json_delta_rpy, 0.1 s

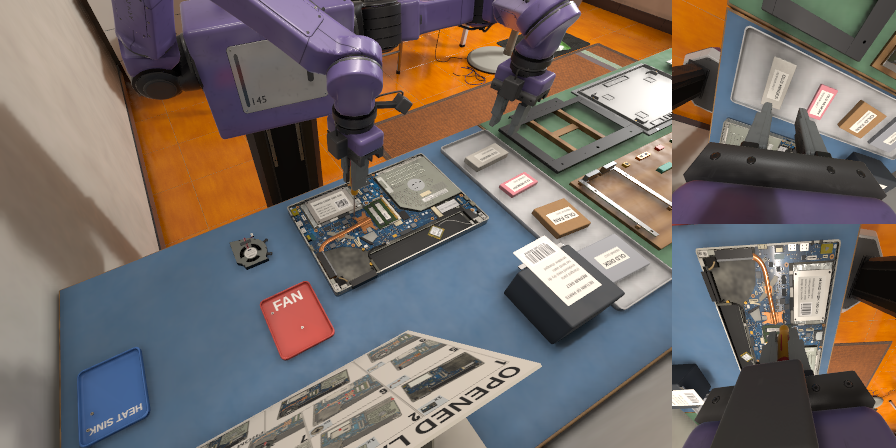R 401 65 931, 0 0 -100, -96 -29 0, 16. L 350 430 922, 0 0 -100, 93 37 0, 34. Base. Camera 846 -97 1390, -60 16 -78, 31 95 -4

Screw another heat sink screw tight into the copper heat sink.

{"right": {"position": {"x": -0.1, "y": 0.1, "z": 1.1}, "rotation": {"roll": 0.0, "pitch": -0.1, "yaw": 11.2}, "grip": 0.00}}
